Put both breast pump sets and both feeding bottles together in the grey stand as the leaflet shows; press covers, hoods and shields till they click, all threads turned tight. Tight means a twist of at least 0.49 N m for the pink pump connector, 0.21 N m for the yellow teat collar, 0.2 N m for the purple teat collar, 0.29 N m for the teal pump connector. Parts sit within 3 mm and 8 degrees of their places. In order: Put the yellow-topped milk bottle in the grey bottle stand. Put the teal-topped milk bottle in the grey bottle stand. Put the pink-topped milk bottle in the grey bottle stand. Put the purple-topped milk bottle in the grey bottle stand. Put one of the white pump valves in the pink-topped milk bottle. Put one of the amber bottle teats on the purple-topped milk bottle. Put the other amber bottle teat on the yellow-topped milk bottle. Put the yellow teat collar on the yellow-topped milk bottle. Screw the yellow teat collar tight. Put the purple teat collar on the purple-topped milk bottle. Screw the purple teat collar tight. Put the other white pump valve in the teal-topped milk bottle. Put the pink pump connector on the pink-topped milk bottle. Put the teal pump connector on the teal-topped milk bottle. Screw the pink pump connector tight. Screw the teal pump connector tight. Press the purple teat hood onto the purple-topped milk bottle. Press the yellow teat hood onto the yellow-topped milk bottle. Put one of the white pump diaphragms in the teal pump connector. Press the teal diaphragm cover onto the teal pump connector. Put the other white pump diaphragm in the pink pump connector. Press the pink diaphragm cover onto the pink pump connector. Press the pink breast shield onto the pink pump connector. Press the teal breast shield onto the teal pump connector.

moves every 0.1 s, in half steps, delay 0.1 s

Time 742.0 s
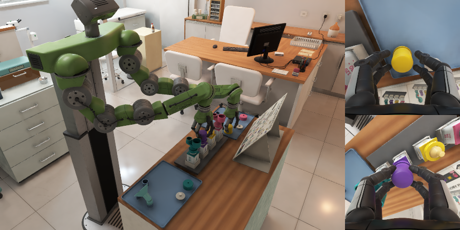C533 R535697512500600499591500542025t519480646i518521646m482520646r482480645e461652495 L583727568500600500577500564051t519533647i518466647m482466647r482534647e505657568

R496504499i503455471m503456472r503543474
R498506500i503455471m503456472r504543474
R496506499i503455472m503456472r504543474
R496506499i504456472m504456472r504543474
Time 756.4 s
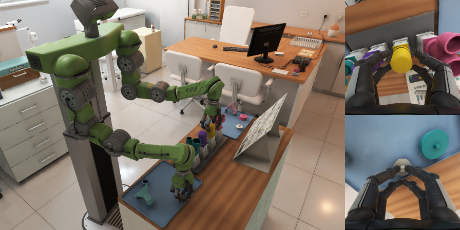C533 R507728438500600500591500542007t518489647i518512646m482505646r482493646e435673465 L548699531500600500577500564049t518533646i518467646m482468646r482532646e478657556

R500492502t500506498r500505498 L498492501
R500478506500498500500 L498484501
R506456518500494500500 L500468502
R515432533500490500500 L501448504
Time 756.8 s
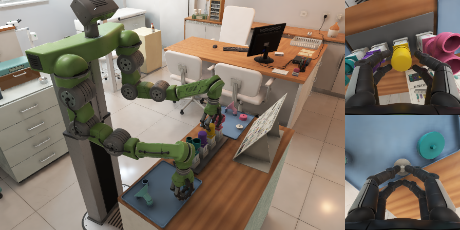C533 R507725439500600500590500543007t518489647i518512646m482505646r482493646e435672465 L548697531500600500577500564049t518533646i518468646m482468646r482532646e478656556

R521412547500484500500i500491497m500494497r500506497 L506438516
R527404558500478500500t500507497i500490497m500493497r500507497 L518438535
R531402567500474500500t500508497i500489496m500492496r500509496 L532446551
R535406575502472500500t500509497i500487495m500490496r500510496 L540454564
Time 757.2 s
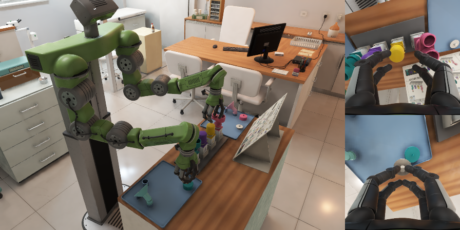C533 R512707449500600500584500555007t518489647i518512647m482505646r482493645e439664468 L551685536500600500577500564049t518533646i518468646m482468646r482532646e480648557

R538410580502472500500t500510496i500486494m500489495r500511495 L540462564
R537416581500472500500t500511495i500484493m500487494r500513494 L532470553
R539422584500472500500 L521478538
R540430588500474500500t500510495 L513484524
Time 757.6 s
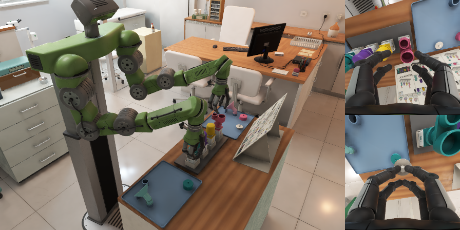C533 R521688466500600500571500571006t518490647i518512647m482505646r482494645e446650473 L560677548500600499577501564049t518533646i518468646m482468646r482532646e487640561

R538444586502478500500 L505490512
R534464579502484500500
R528484561500488498500
R517502539500494498500
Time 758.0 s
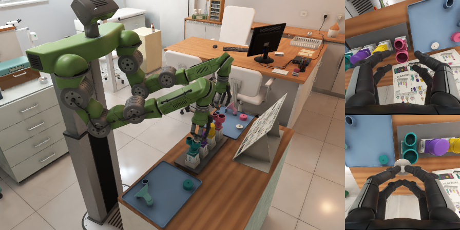C533 R529678484499600500559501581006t518490646i518512647m482505646r482494645e455640481 L561676551500600499577500564049t518533646i518468646m482468646r482532646e489638562

R506508518
Rt500509496i500486494m500490495r500510495
R496500499t500505498i500491497m500494498r500506498
Rt500504498i500492497m500495498r500504498
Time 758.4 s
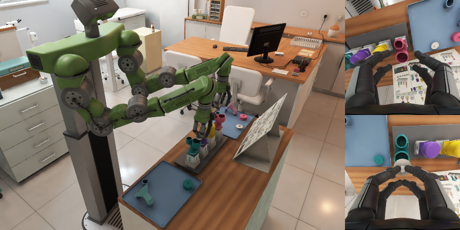C533 R531679488499600500558500581006t518490646i518512647m482505646r482494645e458640483 L561676551500600500577500564049t518533646i518468646m482468646r482532646e489638562

hold
Rt500505498r500505498
hold
hold
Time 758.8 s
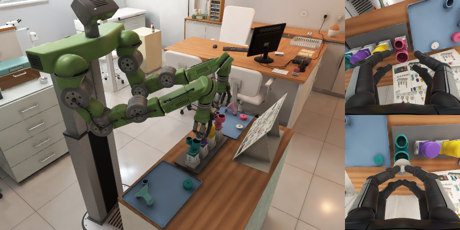C533 R531679488500600500558500581007t518489647i518512647m482505646r482493646e458640483 L561676551500600500577500564049t518533646i518468646m482468646r482532646e489638562

R495498497500498500500
hold
hold
hold
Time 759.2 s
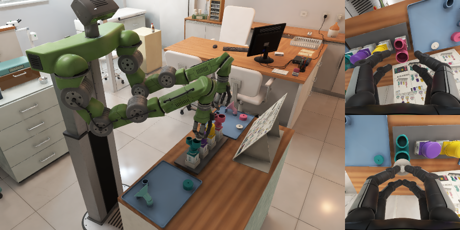C533 R531679488500600500557500582007t518489647i518512647m482505646r482493646e458640483 L561676551500600500577500564049t518533646i518468646m482468646r482532646e489638562

R493502502
R491506504
R488512505499500498500e489506503 Le504502499
R486516507
R486520505
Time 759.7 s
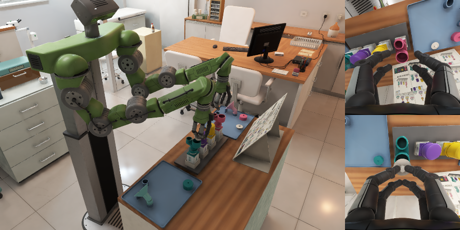C533 R530681488500600499557500582007t518489647i518512647m482505646r482493646e456641484 L561676551500600500577500564049t518533646i518468646m482468646r482532646e489638562

R491522502500502498500
R496520501
R496516499500500500500
R497510497
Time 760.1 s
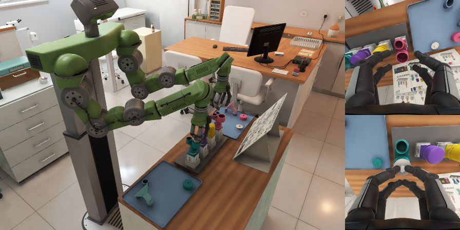C533 R529685489501600499558500581007t518489647i518512647m482505646r482493646e454645484 L561676551500600500577500564049t518533646i518468646m482468646r482532646e489638562

R496506499
R496502499
hold
hold
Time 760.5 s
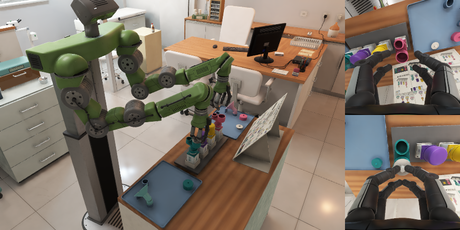C533 R529687489501600499558500582007t518489647i518512647m482505646r482493646e454646484 L561676551500600500577500564049t518533646i518468646m482468646r482532646e489638562

Rt500503499i500496499m500497499r500503499
Rt500501500i500499500m500499500r500501500
Rt500499500i500501500m500501500r500499500
Rt500498500i500502500m500502500r500498500
Rt500498500i500502500m500503500r500497500
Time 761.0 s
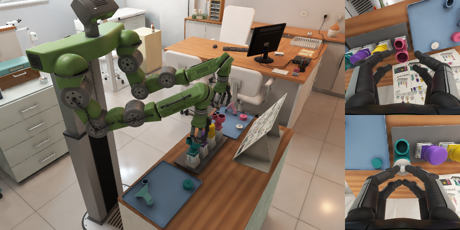C533 R529687489501600499558500582010t518487647i518514647m482506646r482491646e454646484 L561676551500600500577500564049t518533646i518468646m482468646r482532646e489638562

Rt500497500i500503500m500503500r500497500
Rt500492500i500508500m500512500r500490500
Rt500487499i500513499m500517500r500485500
Rt500484499i500517499m500521500r500481500
Rt500484500i500517500m500520501r500481501
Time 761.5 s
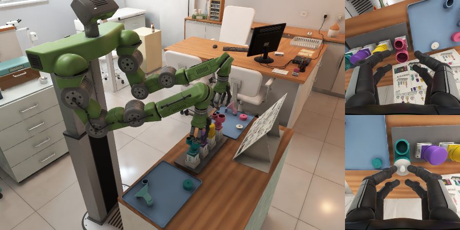C533 R529687489501600499558500582025t518480647i518520647m482516646r482483646e454646484 L561676551500600500577500564049t518533646i518468646m482468646r482532646e489638562

Rt500490500i500510500m500513500
Ri500505500r500493500
hold
hold
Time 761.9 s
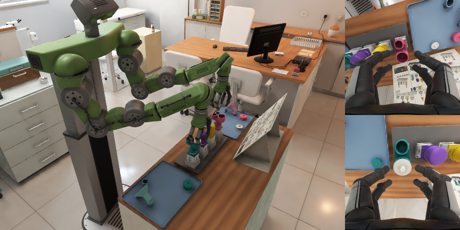C533 R529687489501600499558500582054t518465647i518535647m482534647r482465647e454646484 L561676551500600500577500564049t518533646i518468646m482468646r482532646e489638562

R495492495m500501500
R492478490
R486464474
R475454452500498500500
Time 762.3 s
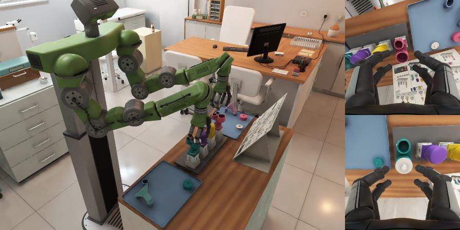C533 R528685488501600499558500582055t518464646i518535647m482535647r482465646e454645484 L561676551500600500577500564049t518533646i518468646m482468646r482532646e489638562

R467474436500496500500
R463514427500496500500
R461554424500496502500
R464584429501494502500
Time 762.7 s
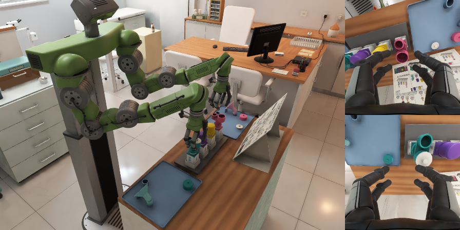C533 R522683474502600499556499583055t518464646i518535647m482535647r482465646e448643478 L561676551500600500577500564049t518533646i518468646m482468646r482532646e489638562

R470602439500494502500e473562477
R475612451500494502500
R481608462
R484596471500496500500
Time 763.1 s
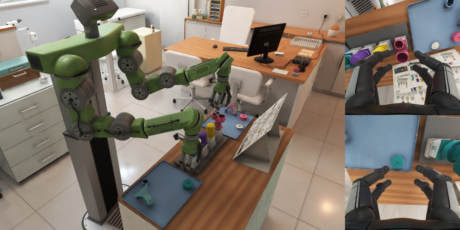C533 R516705462500600500552500585055t518464646i518535647m482535647r482465646e442656473 L561676551500600500577500564049t518533646i518468646m482468646r482532646e489638562

R486574480
R491548487
R495524495
hold
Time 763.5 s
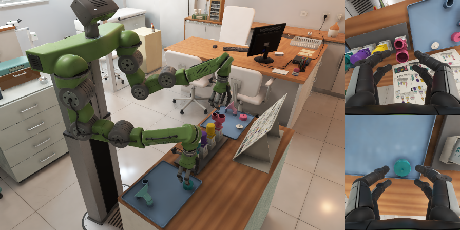C533 R514719458500600500551500586055t518464646i518535647m482535647r482465646e439666472 L561676551500600500577500564049t518533646i518468646m482468646r482532646e489638562

hold
R498498500
hold
R498502500
R498508500
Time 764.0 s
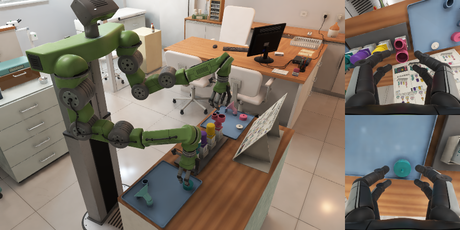C533 R514720458500600500551500586055t518464646i518535647m482535647r482465646e439667472 L561676551500600500577500564049t518533646i518468646m482468646r482532646e489638562

R498516500500498500500
R496526499
R496534499
R498536500
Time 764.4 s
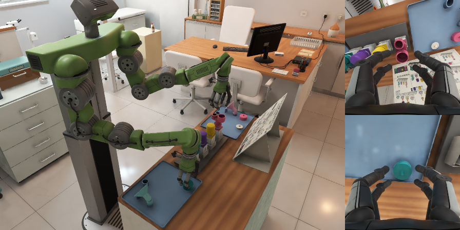C533 R514725458500600500550500587055t518464646i518535647m482535647r482465646e439668472 L561676551500600500577500564049t518533646i518468646m482468646r482532646e489638562

R498530500
R498522500
R496512499
R496504499
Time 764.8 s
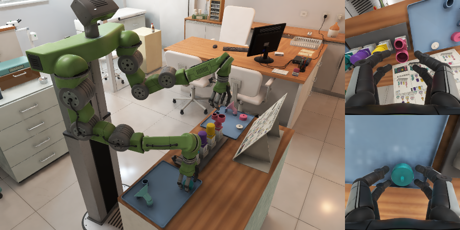C533 R515731458500600500550500587055t518464646i518535647m482535647r482465646e439671472 L561676551500600500577500564049t518533646i518468646m482468646r482532646e489638562

hold
hold
Rt500505500i500495500m500495500r500505500
hold
Rt500505500i500495500m500495500r500505500
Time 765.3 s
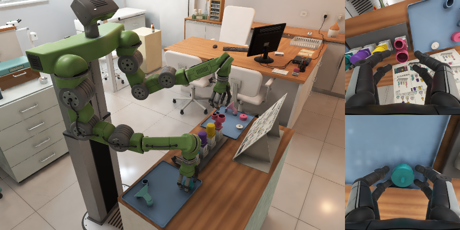C533 R514731458500600500550500587051t518466647i518534647m482534647r482467647e438672472 L561676551500600500577500564049t518533646i518468646m482468646r482532646e489638562

Rt500505500i500495500m500495500r500505500
Rt500505500i500495500m500495500r500505500
Rt500505500i500495500m500495500r500505500
Rt500505500i500495500m500495500r500505500
